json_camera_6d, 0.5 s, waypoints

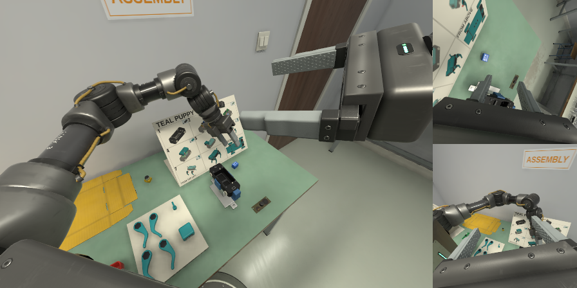R 67 -69 194, -80 -12 58, 47 -73 49, 110. L 58 -4 610, 52 69 50, 68 2 -73, 55. Base. Camera 607, 0 -73 -68
{"right": {"position": [0.067, -0.069, 0.194], "rotation": [-0.370, -0.668, -0.646, 0.470, -0.734, 0.490], "gripper": 0.110}, "left": {"position": [0.058, -0.004, 0.610], "rotation": [0.516, -0.725, 0.457, 0.678, 0.020, -0.735], "gripper": 0.055}, "base": [0.000, 0.000, 0.000]}

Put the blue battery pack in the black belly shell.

{"right": {"position": [0.067, -0.069, 0.194], "rotation": [-0.369, -0.668, -0.646, 0.469, -0.734, 0.491], "gripper": 0.110}, "left": {"position": [0.094, 0.060, 0.718], "rotation": [0.690, -0.493, 0.531, 0.724, 0.471, -0.504], "gripper": 0.048}, "base": [0.000, 0.000, 0.000]}
